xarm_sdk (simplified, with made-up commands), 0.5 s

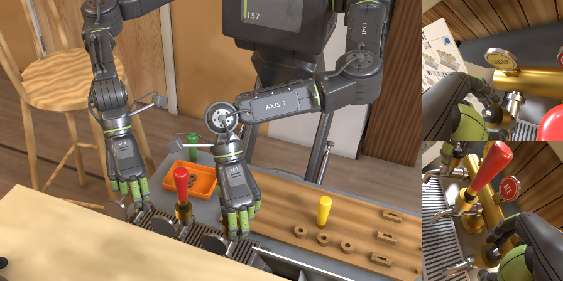R 628 -111 153, 0 0 -100, 73 69 0, 40, tips 15 20 124, 23 74 125, 6 74 125, -10 40 66, -21 39 59. L 627 110 153, 0 -1 -100, -72 -70 1, 41, tips 15 -19 125, 24 -74 126, 6 -74 125, -10 -41 65, -21 -39 59. Base. Camera 1284 384 985, -69 -33 -65, -42 91 -2
right.set_servo_cartesian([627.8, -110.9, 153.1, -179.9, 0.0, 133.3])
right.set_gripper_position(353)
right.move_thumb(14.7, 19.5, 124.0)
right.move_index(23.4, 74.4, 125.4)
right.move_middle(6.3, 74.5, 125.4)
right.move_ring(-9.6, 40.2, 65.8)
right.move_little(-21.0, 38.8, 59.0)
left.set_servo_cartesian([626.9, 110.5, 153.1, 179.7, -0.6, -45.9])
left.set_gripper_position(362)
left.move_thumb(15.5, -18.5, 124.7)
left.move_index(24.1, -74.4, 125.6)
left.move_middle(6.0, -74.5, 125.2)
left.move_ring(-10.1, -40.7, 65.4)
left.move_little(-21.3, -39.2, 59.3)
base.move(0.0, 0.0, 0.0)

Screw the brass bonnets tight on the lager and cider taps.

right.set_servo_cartesian([627.7, -109.9, 153.2, -179.9, -0.4, 154.6])
right.set_gripper_position(270)
right.move_thumb(14.7, 23.5, 124.0)
right.move_index(23.4, 69.4, 125.4)
right.move_middle(6.3, 69.5, 125.4)
right.move_ring(-9.7, 40.8, 65.2)
right.move_little(-20.9, 39.3, 59.4)
left.set_servo_cartesian([627.2, 109.5, 152.8, 179.9, -0.2, -24.9])
left.set_gripper_position(156)
left.move_thumb(15.4, -24.5, 124.7)
left.move_index(24.1, -68.4, 125.6)
left.move_middle(6.0, -69.5, 125.2)
left.move_little(-21.7, -39.5, 59.3)
